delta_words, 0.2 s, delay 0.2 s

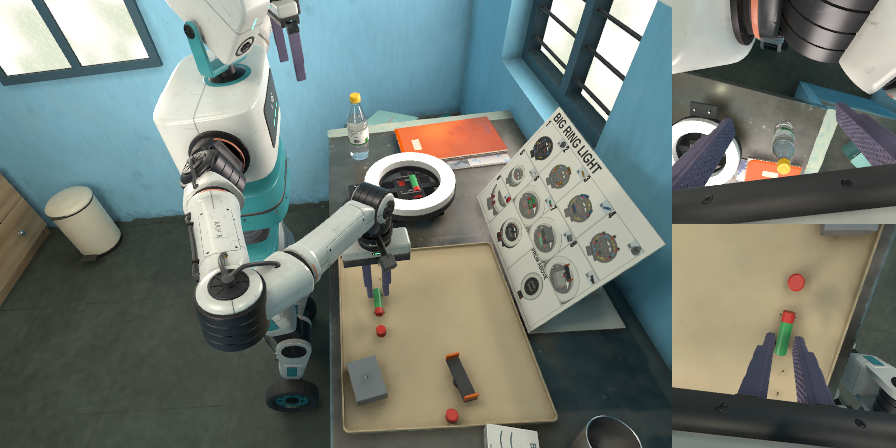R 7 728 504, 0 100 0, -100 0 -8, 23. L -170 447 1037, 0 100 0, -41 0 91, 128. Base. Camera 789, -8 71 70, 99 11 0

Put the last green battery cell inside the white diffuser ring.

R left 1 down 12 near 2 cw 3 L right 0 B500500500
